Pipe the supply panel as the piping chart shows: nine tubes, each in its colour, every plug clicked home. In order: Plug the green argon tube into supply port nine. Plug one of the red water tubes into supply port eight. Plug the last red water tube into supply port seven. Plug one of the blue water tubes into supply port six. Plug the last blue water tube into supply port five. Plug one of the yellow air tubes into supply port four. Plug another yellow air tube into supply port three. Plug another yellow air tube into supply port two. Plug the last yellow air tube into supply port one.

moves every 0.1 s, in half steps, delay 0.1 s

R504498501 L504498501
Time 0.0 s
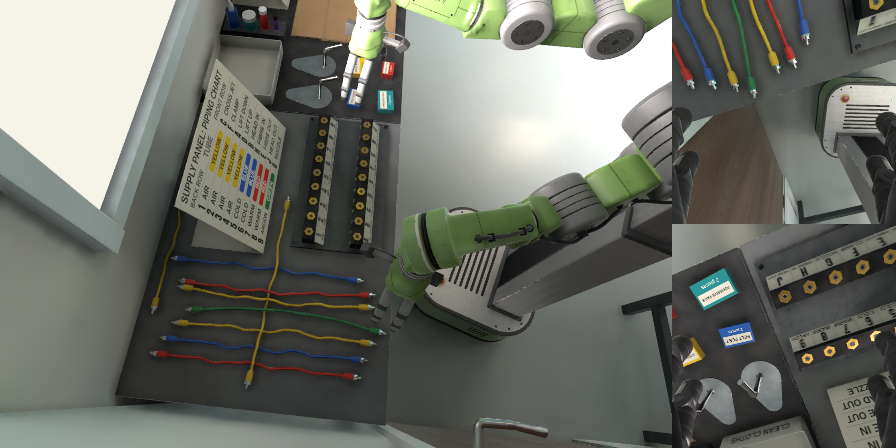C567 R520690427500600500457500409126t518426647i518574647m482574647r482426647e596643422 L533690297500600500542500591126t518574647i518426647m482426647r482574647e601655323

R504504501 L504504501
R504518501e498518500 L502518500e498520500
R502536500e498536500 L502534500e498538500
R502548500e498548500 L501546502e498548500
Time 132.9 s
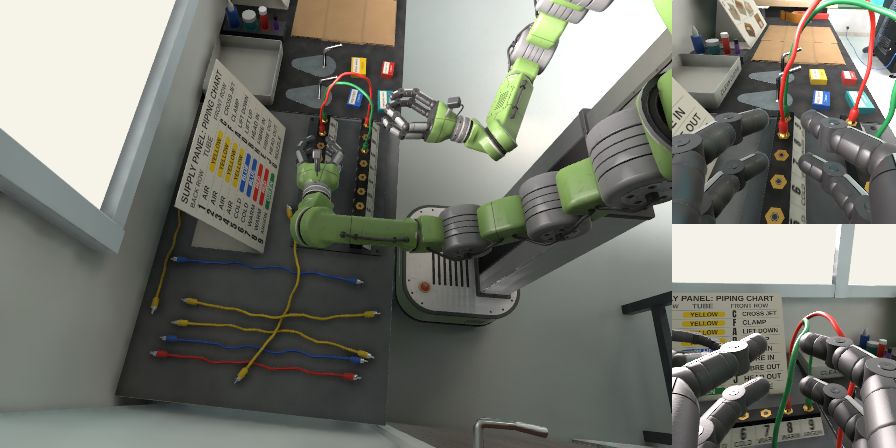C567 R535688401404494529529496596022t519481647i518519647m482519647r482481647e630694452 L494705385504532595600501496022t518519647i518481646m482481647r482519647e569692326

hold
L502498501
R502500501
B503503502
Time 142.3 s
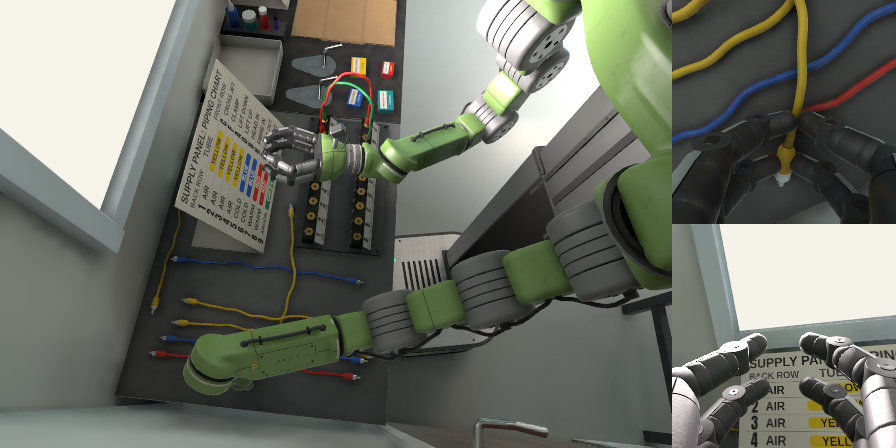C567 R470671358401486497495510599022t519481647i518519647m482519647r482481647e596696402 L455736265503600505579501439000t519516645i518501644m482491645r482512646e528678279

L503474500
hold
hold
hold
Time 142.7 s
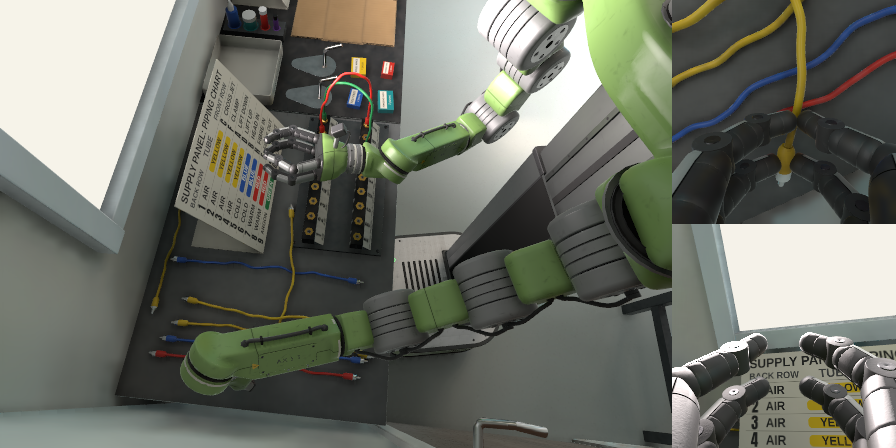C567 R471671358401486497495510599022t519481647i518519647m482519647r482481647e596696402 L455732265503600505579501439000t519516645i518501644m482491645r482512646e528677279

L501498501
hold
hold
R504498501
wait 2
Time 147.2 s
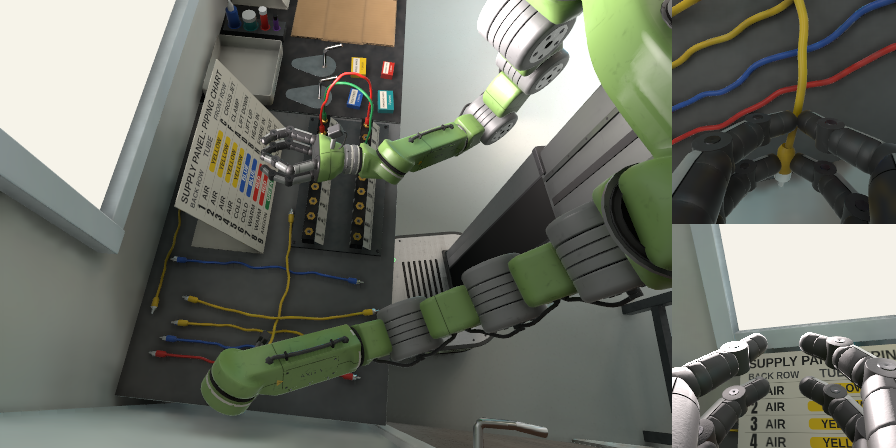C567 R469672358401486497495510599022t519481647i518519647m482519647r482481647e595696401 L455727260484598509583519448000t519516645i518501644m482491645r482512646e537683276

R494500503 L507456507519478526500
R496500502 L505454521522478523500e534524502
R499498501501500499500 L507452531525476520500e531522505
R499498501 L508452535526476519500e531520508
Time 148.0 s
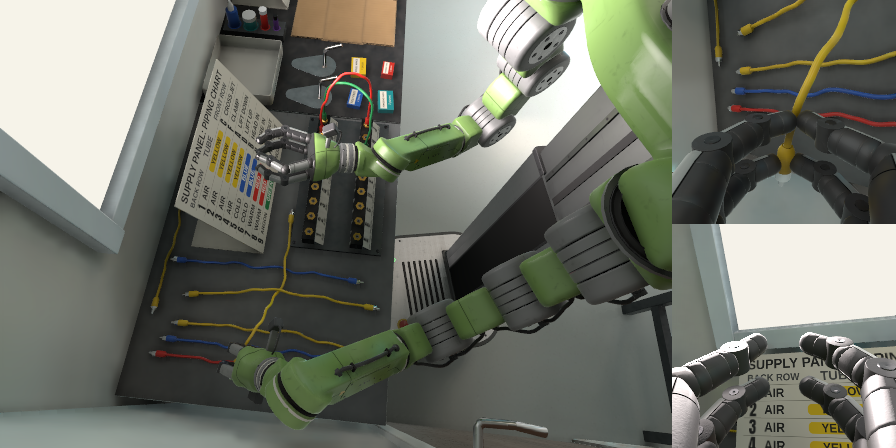C567 R467672359401487496494510599022t519481647i518519647m482519647r482481647e594696399 L456707268447581527582557490000t519516645i518501644m482491645r482512646e552693277

R499500501500498500500 L503450514533484517500e523510499
R499498501 L502450510534484516500e521508498
L500450508534484516500e520508499
R500498503499500499500 L502450507532482516500e521508504
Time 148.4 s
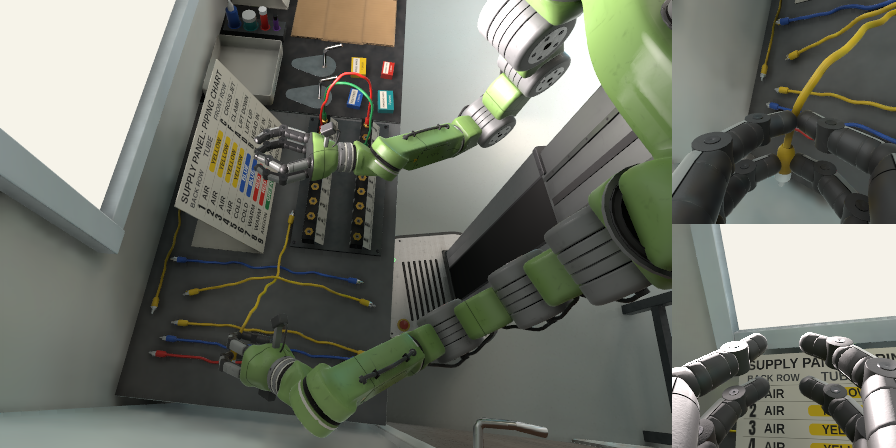C567 R466672359401487495493510599022t519481647i518519647m482519647r482481647e594696399 L456696271434566537574566514000t519516645i518501644m482491645r482512646e557694277

R500500503 L500448511532482516500e521510506
R500498503 L499446513532482516500e522508509
R500498503 L499446518530480515500e522510512
R499498501501500499500 L498444523530478515500e522510518
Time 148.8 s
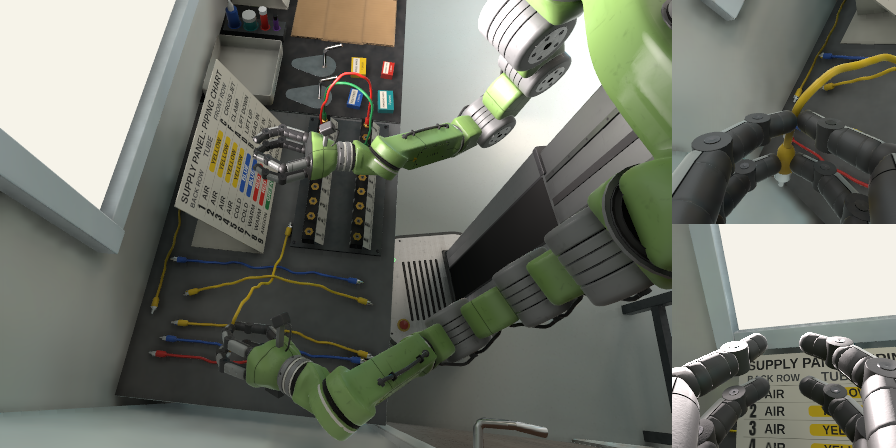C567 R466671359401487495494510599022t519481647i518519647m482519647r482481647e594696399 L456685273423549541563567539000t519516645i518501644m482491645r482512646e561696278

R499498501 L497444527532478513500e522510521
L495444531530476512500e520508522
R500498503 L494444533529476513500e519508523
R500498503500498500500 L491444533527476515500e519508523
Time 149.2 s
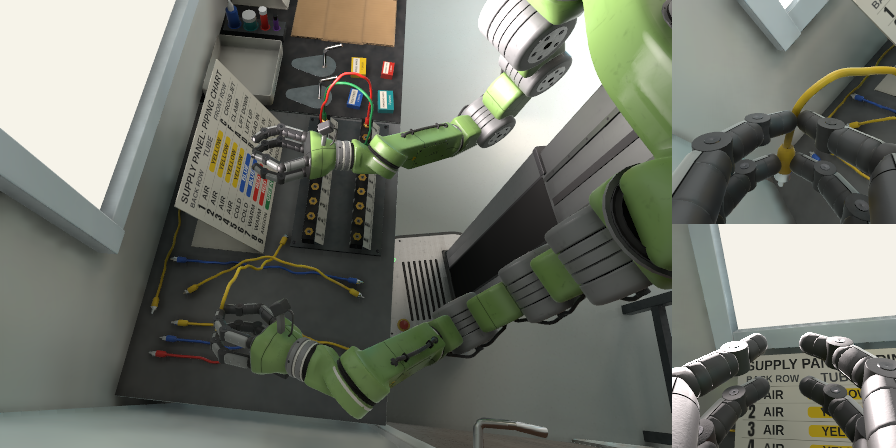C567 R465671359401488495494510599022t519481647i518519647m482519647r482481647e593696398 L454673278413533536549561562000t519516645i518501644m482491645r482512646e566698282

R500496503 L490446531527476515500e515506522
R499498501 L485446530529474516500e511504521
R499498501 L474450528529474516500e501502520
R499498501 L461454527526476516500e486498517
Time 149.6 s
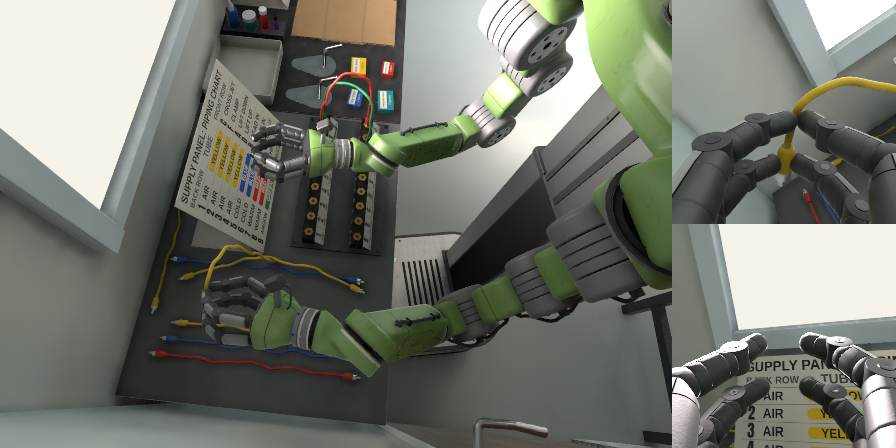C567 R464671359401488494493510599022t519481647i518519647m482519647r482481647e593695398 L451662284405518524530550581000t519516645i518501644m482491645r482512646e568699286

R497498503 L436468525522480515500e465494514
R497496503501498499500 L414484521516482512500e447488513
R496496502 L403502513506486508500e437482509
R496496502 L403512507499490504500e437480506
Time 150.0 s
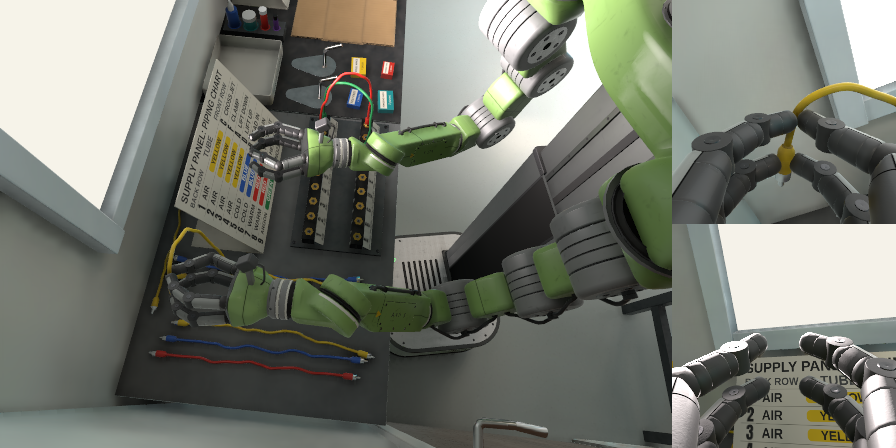C567 R464670360401489493492509599022t519481647i518519647m482519647r482481647e593695397 L438655289401505511512539591000t519516645i518501644m482491644r482512646e561697289

R499496501499500499500 L418516502494494503500
L438514502493496502500
R503498500 L469508501
L492502500
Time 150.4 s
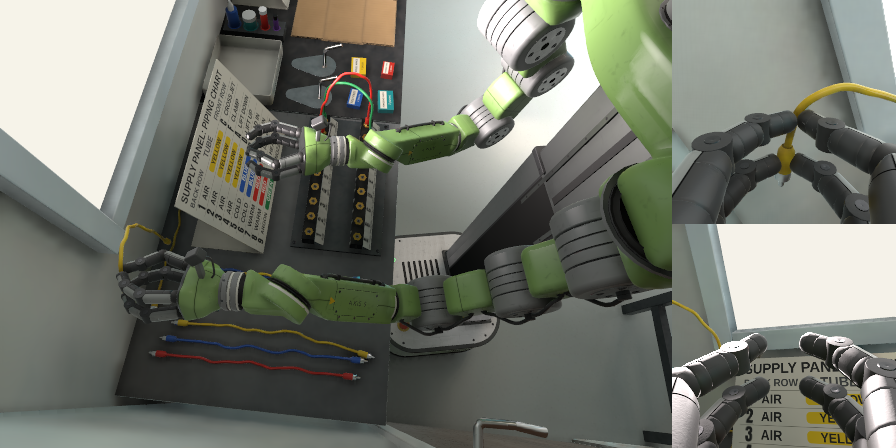C567 R462670360401490493492510599022t519481647i518519647m482519647r482481647e592695397 L420657290400503506507541591000t519516645i518501644m482491644r482512646e550693290

hold
hold
hold
hold
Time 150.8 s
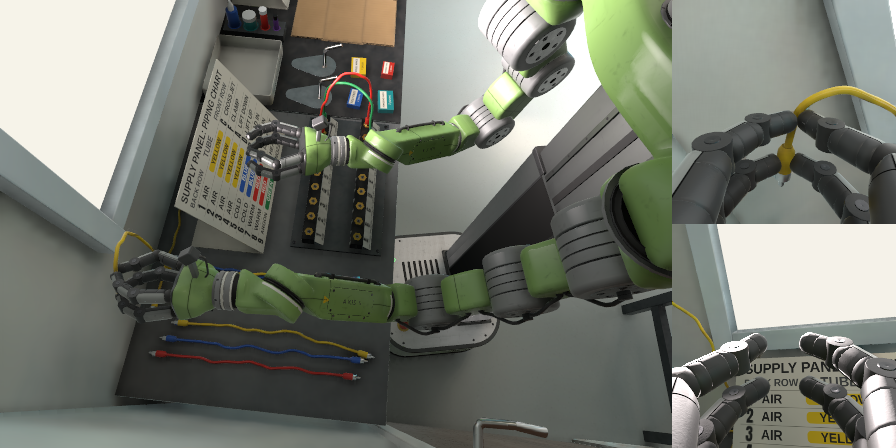C567 R463670360401490493492510599022t519481647i518519647m482519647r482481647e592695397 L419658290400503506506542591000t519516645i518501644m482491644r482512646e549693290

L501500499
R500500500 L501500499
hold
hold
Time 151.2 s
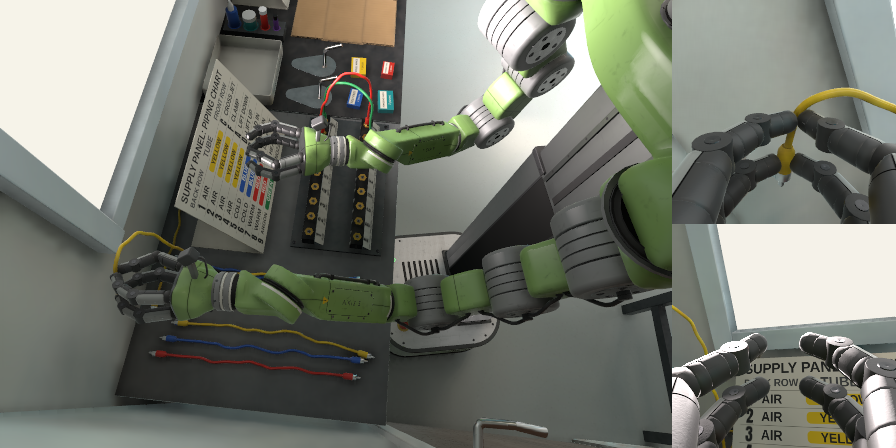C567 R462670360401490493492510599022t519481647i518519647m482519647r482481647e592695397 L418658289400503506506542591000t519516645i518501644m482491644r482512646e549693290

hold
R503498500
hold
hold
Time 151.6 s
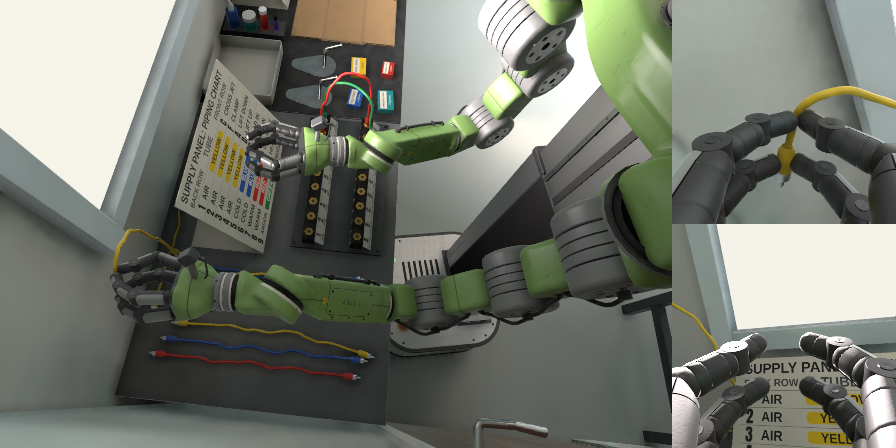C567 R462670360401490493492510599022t519481647i518519647m482519647r482481647e592695397 L418658289400503506506542591000t519516645i518502644m482491644r482512646e549693290

hold
hold
hold
hold
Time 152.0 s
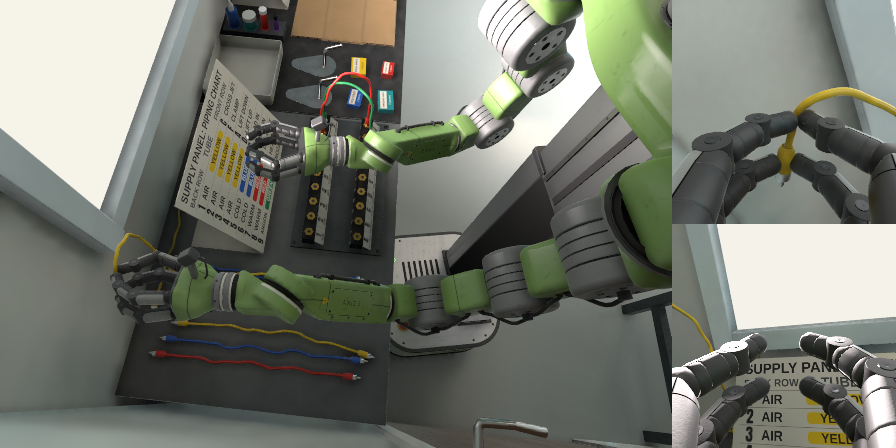C567 R462670360401490493492510599022t519481647i518519647m482519647r482481647e592695397 L418658289400503506506542591000t519516645i518502644m482491644r482512646e549693290

hold
hold
hold
hold
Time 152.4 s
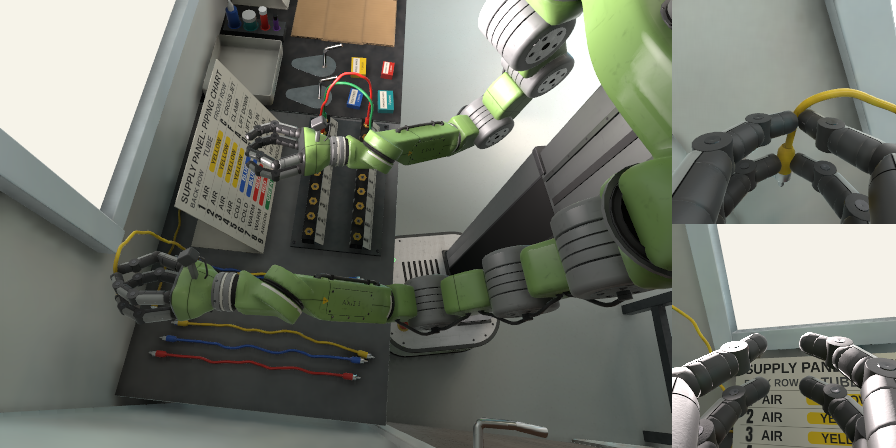C567 R462670360401490493492510599022t519481647i518519647m482519647r482481647e592695397 L418658289400503506506542591000t519516645i518502644m482491644r482512646e549693290

hold
hold
hold
Li500538466
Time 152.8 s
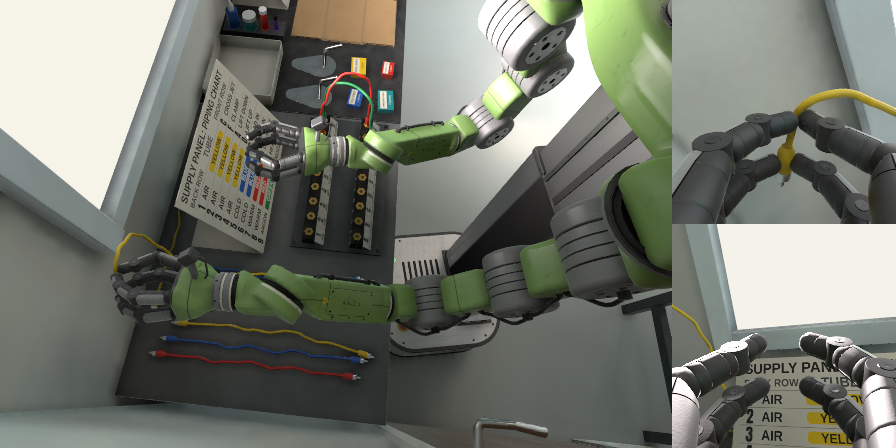C567 R462670360401490493492510599022t519481647i518519647m482519647r482481647e592695397 L418658289400503506506542591000t519516645i518502644m482491644r482512646e549693290

hold
hold
hold
hold
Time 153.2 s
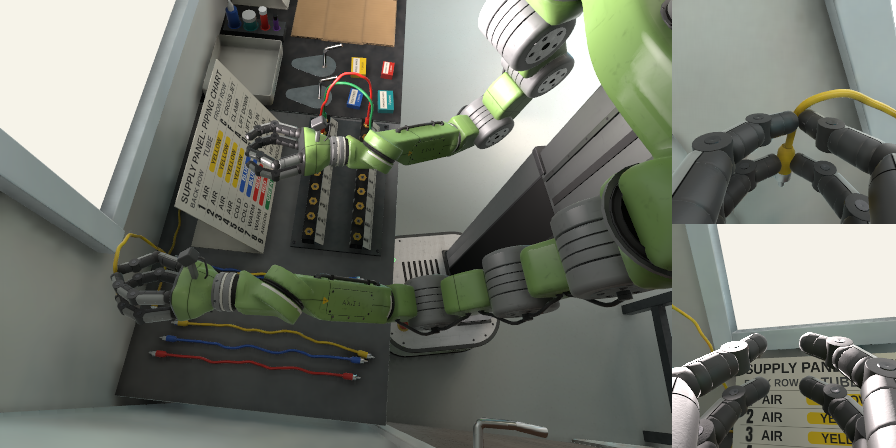C567 R462670360401490493492510599022t519481647i518519647m482519647r482481647e592695397 L418658289400503506506542591000t519516645i518502643m482491644r482512646e549693290

hold
hold
hold
hold
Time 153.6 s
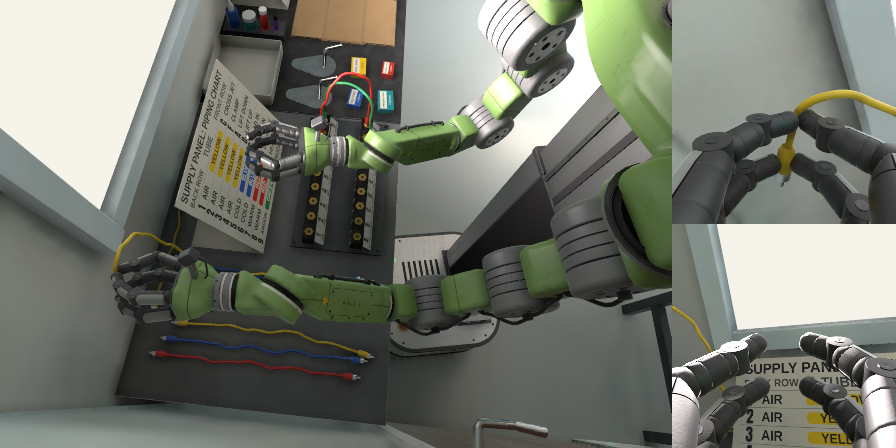C567 R462670360401490493492510599022t519481647i518519647m482519647r482481647e592695397 L418658289400503506506542591000t519516645i518502643m482491644r482512646e549693290

hold
hold
hold
hold
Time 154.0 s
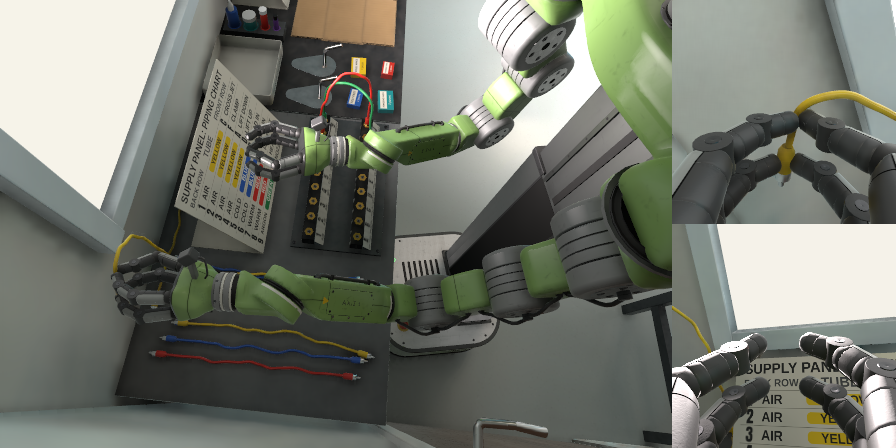C567 R462670360401490493492510599022t519481647i518519647m482519647r482481647e592695397 L418658289400503506506542591000t519517645i518502643m482491644r482512646e549693290

hold
hold
hold
hold
